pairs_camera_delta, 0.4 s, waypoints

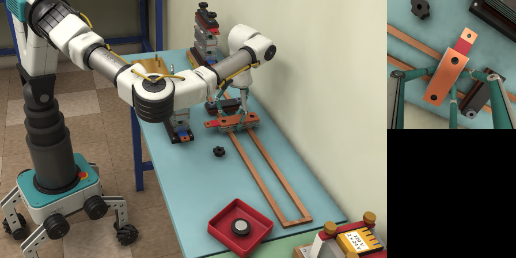R 136 -32 1355, -4 79 62, -29 -60 75, 44, tips 0 -45 199, 17 13 196, -13 14 196. Camera 828, 4 -79 -61

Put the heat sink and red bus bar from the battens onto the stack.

position x=+1 y=-21 z=-16 rotation rx=+0.0 ry=+0.1 rz=-0.1 grip=-15 thumb thumb_x=-1 thumb_y=+30 thumb_z=-6 index index_x=+4 index_y=-17 index_z=-2 middle middle_x=-3 middle_y=-21 middle_z=-3
